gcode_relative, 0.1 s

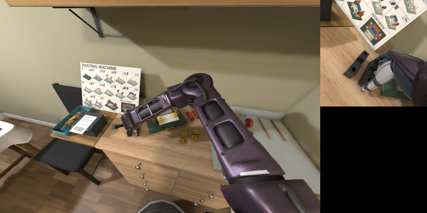R 509 55 32, -1 1 -100, 99 -12 -1, 51, tips 12 -4 105, 13 82 105, 5 37 53, -8 35 48, -18 34 43. Base. Camera 133 -14 528, 72 -12 -68, -16 -99 0

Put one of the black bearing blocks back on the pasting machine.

G91 G1 X0.2 Y-0.3 Z12.9 A0.0 B0.0 C0.0 S35.6
